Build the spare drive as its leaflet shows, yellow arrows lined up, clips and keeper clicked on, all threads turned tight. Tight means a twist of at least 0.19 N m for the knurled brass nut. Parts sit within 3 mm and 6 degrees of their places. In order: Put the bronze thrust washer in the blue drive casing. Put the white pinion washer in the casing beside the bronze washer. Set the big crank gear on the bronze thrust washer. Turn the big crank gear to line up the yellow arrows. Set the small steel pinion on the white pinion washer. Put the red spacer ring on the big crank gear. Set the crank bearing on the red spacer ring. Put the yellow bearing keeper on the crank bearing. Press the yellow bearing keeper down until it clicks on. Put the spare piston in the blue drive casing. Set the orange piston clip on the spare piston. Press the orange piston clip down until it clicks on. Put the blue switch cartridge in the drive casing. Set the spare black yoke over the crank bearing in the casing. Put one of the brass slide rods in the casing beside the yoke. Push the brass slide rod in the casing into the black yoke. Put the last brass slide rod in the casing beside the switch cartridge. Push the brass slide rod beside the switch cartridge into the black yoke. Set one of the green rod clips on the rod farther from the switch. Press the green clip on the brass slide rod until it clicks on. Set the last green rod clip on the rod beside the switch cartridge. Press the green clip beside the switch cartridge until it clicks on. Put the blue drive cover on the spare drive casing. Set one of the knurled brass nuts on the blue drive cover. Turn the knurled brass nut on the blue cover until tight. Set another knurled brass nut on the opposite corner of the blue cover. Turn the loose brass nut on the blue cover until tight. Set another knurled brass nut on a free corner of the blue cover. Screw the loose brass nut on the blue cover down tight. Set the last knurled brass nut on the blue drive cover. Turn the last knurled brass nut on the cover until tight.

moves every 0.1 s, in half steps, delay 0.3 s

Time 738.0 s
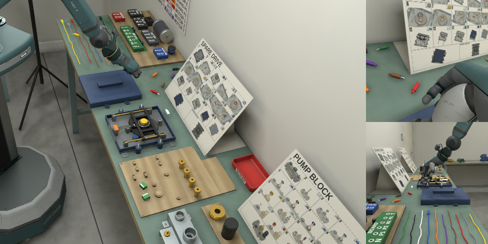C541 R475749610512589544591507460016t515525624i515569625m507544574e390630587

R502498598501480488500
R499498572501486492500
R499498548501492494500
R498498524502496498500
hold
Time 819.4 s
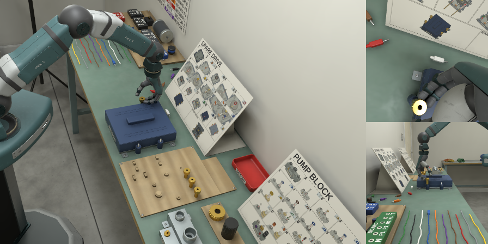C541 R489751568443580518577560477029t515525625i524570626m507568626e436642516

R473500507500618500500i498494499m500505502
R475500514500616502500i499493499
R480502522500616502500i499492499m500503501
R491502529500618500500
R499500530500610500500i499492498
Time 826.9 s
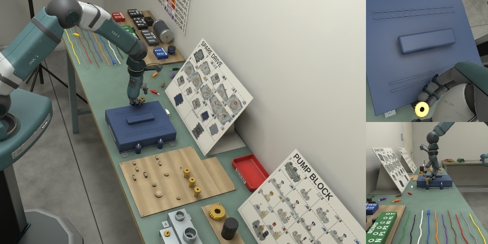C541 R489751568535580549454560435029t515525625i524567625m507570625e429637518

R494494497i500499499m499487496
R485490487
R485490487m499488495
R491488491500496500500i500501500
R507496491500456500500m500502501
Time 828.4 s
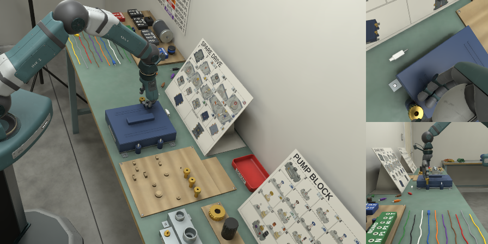C541 R491750567460580545553560440028t515525625i524569626m506568626e435640515

R498498522502382500500
R494500521502384500500
R490500519500384500500
R485500515500384500500
R483500512500384500500
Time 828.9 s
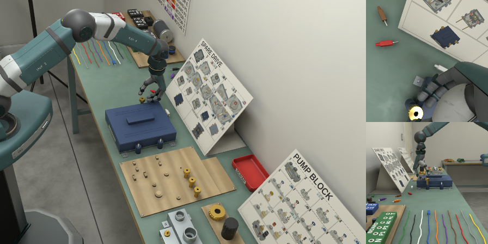C541 R492750570441580487578561516028t515525625i524569626m506568626e439649520

R481500508500384500500
R478498506500382500500
R478498500500384500500
R480500496500384500500
R481500490500382500500
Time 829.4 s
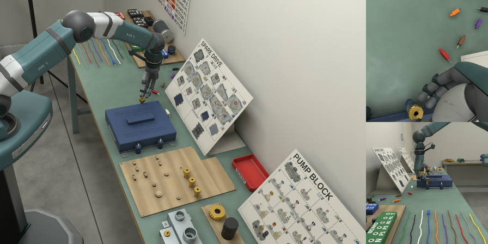C541 R490750572482580443524560576028t515525625i524569626m506568626e436652525

R481500488500382500500
R484498483500384500500
R490498483500392500500
R495500488500430500500
hold
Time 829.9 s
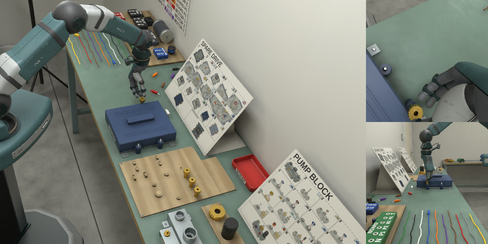C541 R487750571541580456446560559028t515525625i524569626m506568626e430645525

R500500500498496500500
hold
R500500498500500500500
hold
hold
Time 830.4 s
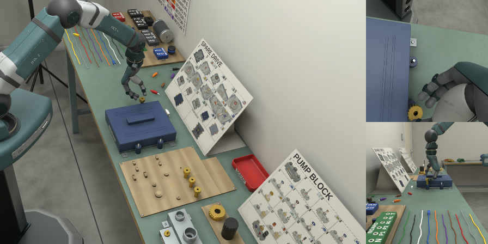C541 R486750570558580482424560524028t515525625i524569626m506568626e428641523

R502504500
R504510498
R506516497
R506516497500502500500
R504514498
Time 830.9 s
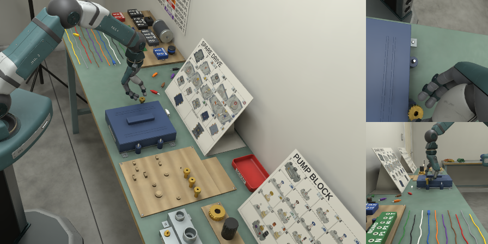C541 R486751570558580482424560524028t515525625i524569626m506568626e428641523

R504512498
R508510497500502500500
R510508497
hold
R502500500
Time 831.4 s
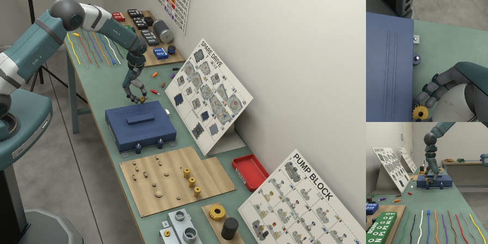C541 R487754569557580482424560524028t515525625i524569626m506568626e429643524

hold
hold
Rt500506500i500494500m500494500
hold
Rt500506500i500493500m500494500
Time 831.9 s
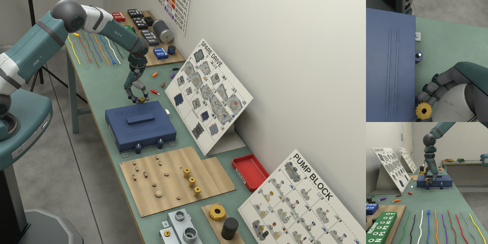C541 R489755569557580481424560525028t515525625i524569626m506568626e430644524

Rt500501499m500498499
Rt501514496i499493498m500492497
Rt503527490i497488495m500486493
R500500500500502500500t503529489i497487495m499485493
R500500500500514500500t503526491i498490496m499486494
R502498502500526500500
R502500504500534500500t504529489i498489496m500485494
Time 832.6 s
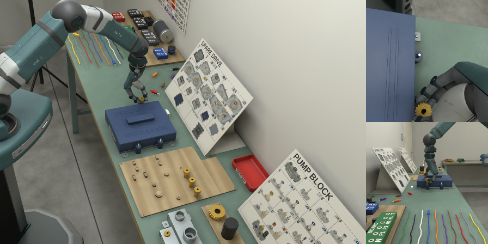C541 R488755569557580481424560525018t515529624i524561625m506565626e430644524

R502500504500536500500t505532486i498487495m500483492
R502500504500536500500t506535484i497485494m500481491
R504500504502536498500
R502500502502536498500
R504498502500536500500i497486494m498481492
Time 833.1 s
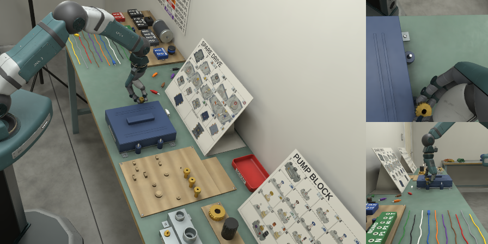C541 R488755569551580469431560541017t513530624i524560625m506565625e431646525

R504500504500536500500
R504500504500536500500t511534485
R506500503502536500500m498479492
R506500503500536500500
R502500502500536500500t512533485i496484494m500485494
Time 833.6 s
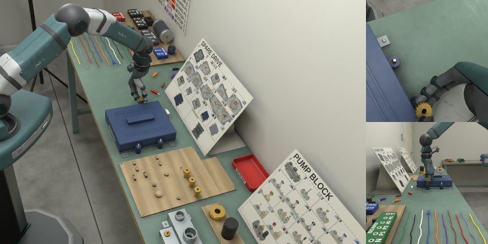C541 R488755569539580454448560560017t510531624i524560625m507566625e433648526

R502498502502534498500
R502498502502524498500
Rt514531486m499487494
hold
Rt516529487i494483493m499488494
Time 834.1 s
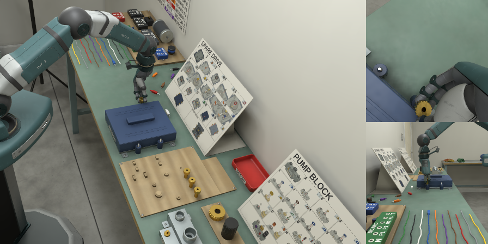C541 R489755569523580444469560573012t509533623i526560625m506560624e434651526

hold
R500498504500510500500t517528488i495484494m500489495
R502498504502522498500
R502498504502528498500
R502498504502528498500
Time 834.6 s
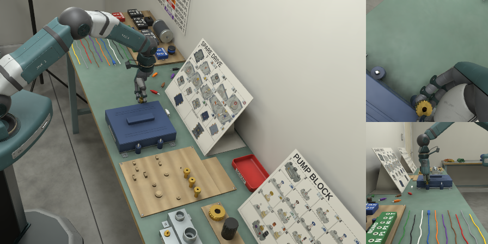C541 R489755569520580443472560575012t509533623i525561625m505560624e435651526

R502500504502528498500t518528488i495484493m500489495
R502498504502526498500t519528488
R502498504502518498500i495484493m500490495
hold
Rt508532485i495480492m501487495
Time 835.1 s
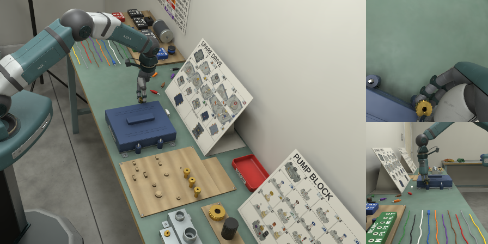C541 R489755569507579440488561579012t509533623i526561625m505560625e436652526

Rt498528487i495479491m501486494
Rt496516494i496484494m501490496
Rt495493504i499496498m501498499
R506494499t498483507i501503500m500503500
Rt497482506i501505500m500505500
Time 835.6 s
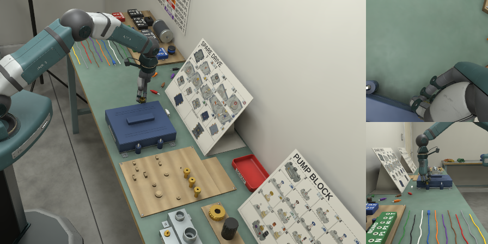C541 R488756569503580440495561579000t532555615i524558625m503557624e436652525

Rt497481505i500506500m500506499
Rt489475507i499507501m501508501
Rt485471507m502505501
Rt483477504m502503501
R500500502t488493501
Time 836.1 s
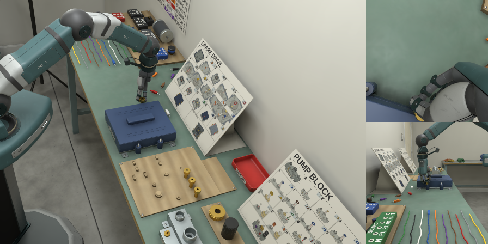C541 R489755569503580440496560580006t534543619i525564625m504564624e436652525

Rt495504500
Rt499508500
hold
hold
hold
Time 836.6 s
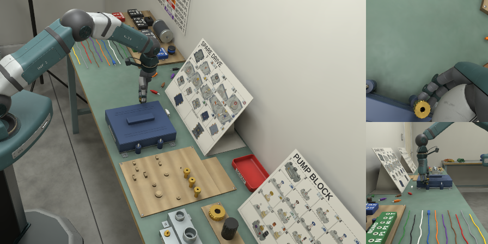C541 R489755569503580440495560580031t514521624i524568626m506568625e436652525

hold
R496494504
R493486511500496500500
R493486509500486500500
R494492503500474500500
R496498498500466500500
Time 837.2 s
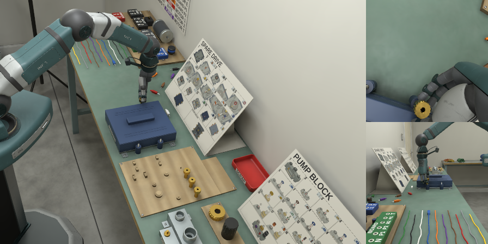C541 R489755569503580440495560580027t515525625i524568626m506568625e436652525

R496498498500464500500
R494498499500464500500
R494498499500462500500
R494500497500462500500
R496500496500462500500
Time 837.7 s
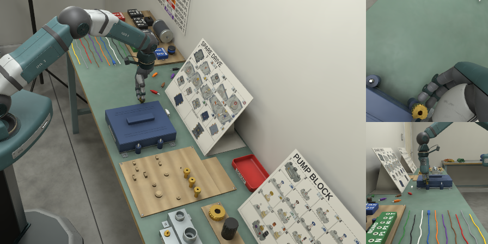C541 R488753571519580443475560576027t515525625i524568626m506568625e433649526

R496500496500462500500
R496498496500462500500
R494498497500462500500
R496498496500464500500
R496500496500464500500
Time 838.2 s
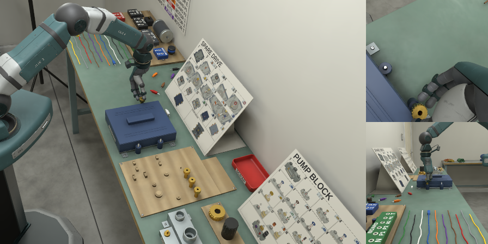C541 R488753570536580452453560564027t515525625i524568626m506568625e432647526

R496498496500462500500
R495498494500462500500
R497500494500464500500
R497500494500466500500
R498500496500468500500
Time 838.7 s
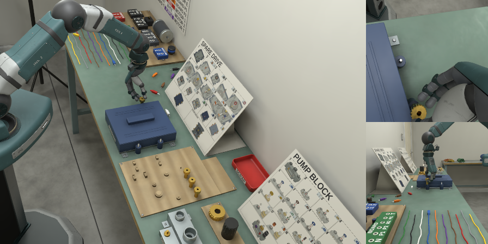C541 R487753570550580467434560545027t515525625i524568626m506568625e430644525

R500506496500480500500
R504514498
R510514497
R512510497500502500500
hold
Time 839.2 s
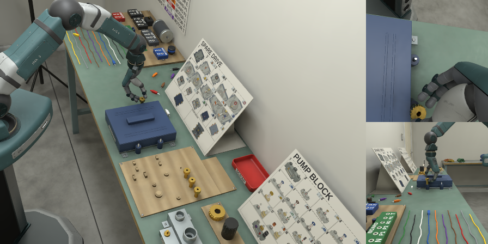C541 R487753569558580482424560525027t515525625i524568626m506568625e429642524

hold
hold
Rt500510500i500494500m500490501
hold
Rt500501500i500494500m500495500
Rt500504499i500498500
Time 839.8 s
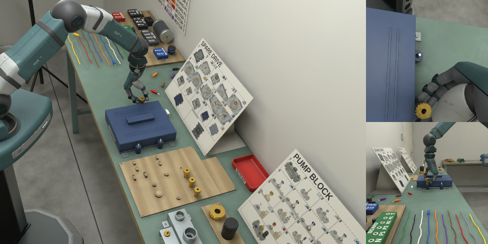C541 R488755569557580482424560525027t515525625i524568626m506568625e430644524

Rt501518495i499493498m500491496
Rt503530489i498488495m500486493
Rt504533486i497486494m499483492
Rt504535485i497486494m499482491
R500500498500508500500t504536484i497484494
R498500500500520500500t505536483i497483493
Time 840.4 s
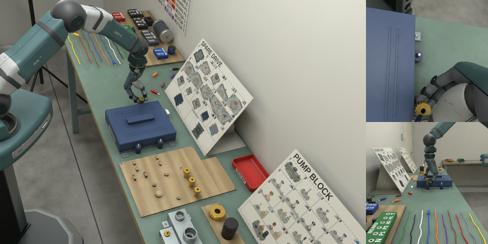C541 R488755569557580482424560525017t515530625i524561625m506563626e430644524

R500500502500528500500i497483494
R500500502500532500500t506535484m500486493
R498500502500532500500t506533485i497484494
R498500502502532498500t507532486
R498500504502534498500t508530487i497485494m501487494
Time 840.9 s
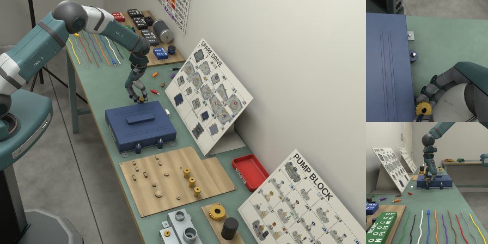C541 R489755569554580473428560535014t513532624i524562625m505560625e431645525

R498498504500534500500t509529488m501488494
R498498504500534500500t510528489i496486495
R498498504500534500500t511527489m500488495
R498498502502526498500t512526490i496487495m500489495
hold
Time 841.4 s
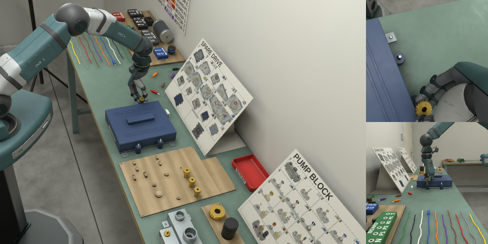C541 R489755569543580458441560554012t510533624i526561625m506560625e432648525

Rt514525490
R496498502500502500500
hold
hold
R498498502500510500500t514527490i495486495
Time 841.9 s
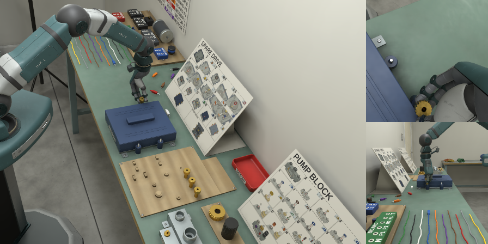C541 R489755569538580453450560562013t510533624i526561625m506560625e433649525

R498498502500520500500
R498498502502524498500
R500498502502522498500
R500498502500516500500
R498498502500508500500
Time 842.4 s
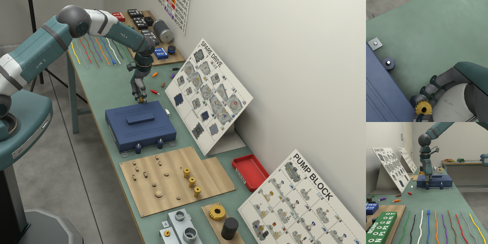C541 R489755569533580449456560567014t514531624i526560625m505560625e433649526

R498498502t512528489i495486494m500489496
hold
R498498502502504498500
R500498504502518498500
R502498504500530500500t512529488
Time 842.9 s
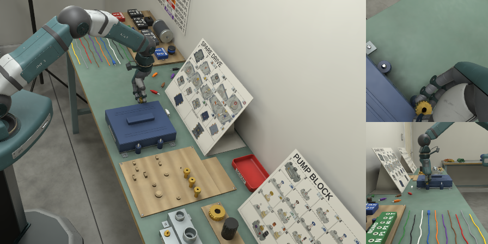C541 R489755569529580447460560569014t514531625i525560625m505561624e434650526

R502498504500524500500
hold
Rt513530487i496485493
hold
Rt510523491i497488495m501491497
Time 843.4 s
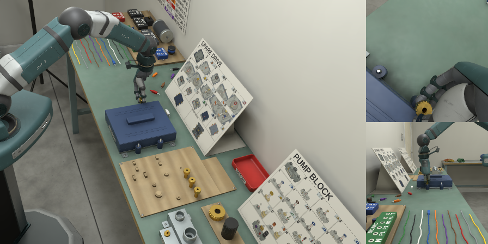C541 R489755569522580444469560573014t513531625i525560625m505561624e434651526

Rt503508498i498496499m500498499
Rt500498500i499501500m500502499
Rt500496500i499503500m499504500
Rt501495500i500505500m500506500
Rt502494499i499507500m500508500
Rt502496500m501504501
Rt502499500i499502500
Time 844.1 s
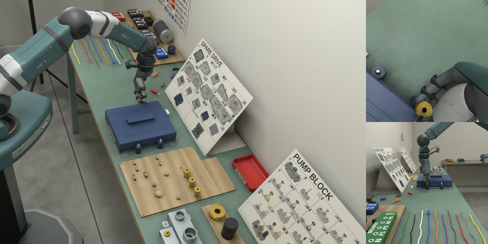C541 R489755569522580444470560574019t512529625i525563625m505563624e434651526

Rm501499500
hold
Rt500501500m501500500
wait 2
R496492504
R493482509500498500500
R496464504502500500500
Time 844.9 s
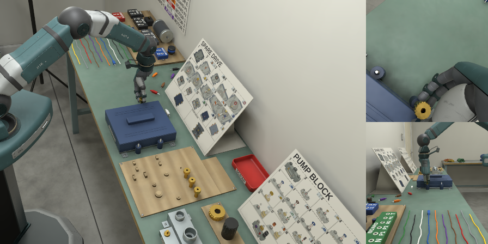C541 R489755569522580444471560574028t515525624i524568625m506568625e434651526

R503454492502506498500
R517460468506520495500
R531472445507534493500t500497500i500503500m500502499
R545484423511548489500
R554492410515556487500m500502500
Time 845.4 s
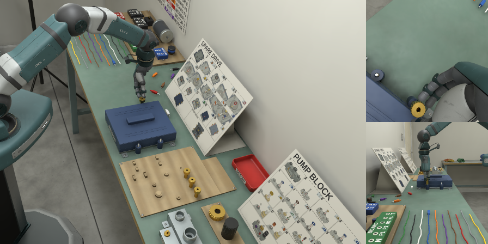C541 R489749570522580444472560575029t515525624i524568625m507570626e433647524

R557496404517560486500
R557498400517562486500
R556500398519562486500
R556502398519560484500
R556502398519560484500
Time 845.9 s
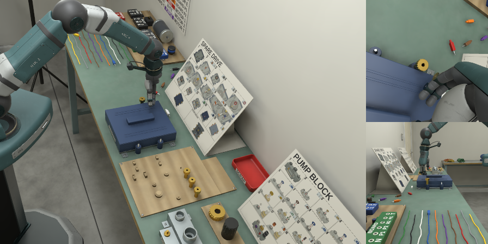C541 R499745550506585447513552585034t515522624i524571625m507571625e434637511

R556502396519560484500
R556502396521560484500
R556502394521558484500
R556502394521558484500
R554502392520556482500
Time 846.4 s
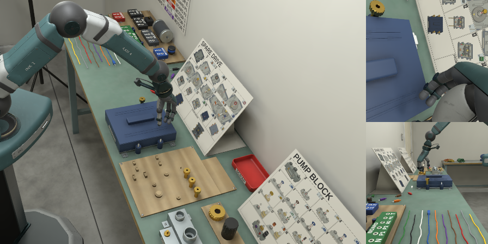C541 R515746523492593465567531567034t515522624i524571625m507571625e437632494

R554506394522554482500
R552510394522554482500
R547520403520548482500
R538530416516540482500
R525532445511526489500
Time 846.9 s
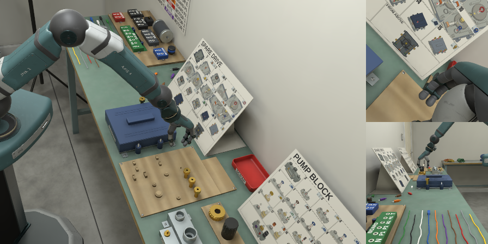C541 R529747497494599488596509527034t515522624i524571625m507571625e441633481

R513530473505512493500
R505518489
hold
hold
hold
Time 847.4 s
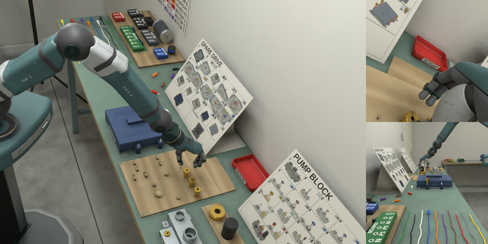C541 R536753483502600500600498503034t515522624i524571625m507571625e445637476

R498506500
R498514498
R498524498
R500528500
R500526500
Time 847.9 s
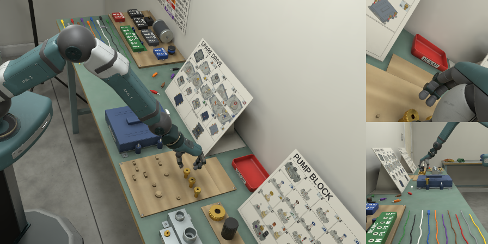C541 R536754483503600500600497503034t515522624i524571625m507571625e446638476

R498520500
R498512500
hold
hold
Rt500505500i500495500m500495500
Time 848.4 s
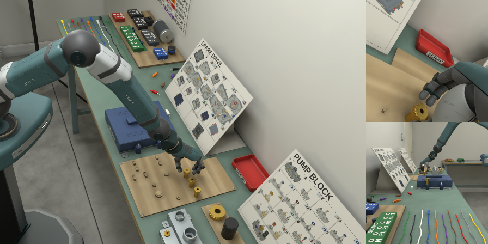C541 R535761482503600500600497503034t515522624i524571625m507571625e449641476

Ri500491500
Rt500505500i500496500m500495500
Rt500504500i500496500m500495500
Rt500504500i500497500m500496500
Rt500499500i500501500m500499500
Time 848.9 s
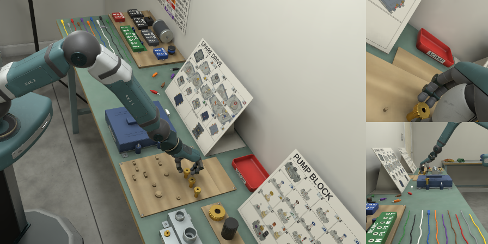C541 R536761482503600500600497503025t515526624i524565625m507567625e449641476

Rt500504499i499499500m500499499
Rt501508498i499497499m500497499
Rt500507498i500497499
Rt500504499
Rt500504499
